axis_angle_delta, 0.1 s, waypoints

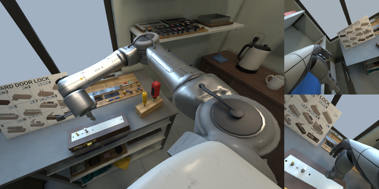R 557 -56 155, 2 -3 -100, 97 -25 3, 57, tips 13 14 134, 26 87 136, 7 87 135, -11 44 71. L 405 514 466, 0 0 -100, -100 0 0, 104, tips 9 10 133, 25 -112 135, 7 -113 135, -11 -113 131. Base. Head -39 46. Camera 117 -48 660, 54 -44 -72, -63 -78 0

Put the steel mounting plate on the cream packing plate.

right position: 6.6 -3.8 -1.5; rotation: 0.84 -0.54 -0.06 0.4; gripper: 5.6; thumb: 0.0 -0.1 0.0; middle: 0.0 0.0 0.0; ring: 0.0 0.0 0.0
left position: 0.0 0.0 -0.1; rotation: 0.78 -0.62 0.05 0.1
base: -0.1 -0.1 0.0
head: 0.8 -0.1
